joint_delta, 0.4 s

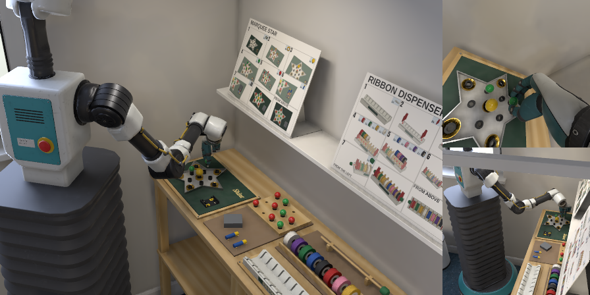R joints 26 17 71 33 -66 -31, 567 -323 85, -1 -1 -100, 92 38 -1, 16, tips 15 31 124, 24 62 125, 7 62 125, -10 41 58, -22 41 52. Torso joints 447. Base. Camera -1188 -743 1160, 85 18 -49, 21 -98 1

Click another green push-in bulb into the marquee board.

R520475451489522468485t499507499i499497499m500496498r499501500l501499501 B500500500
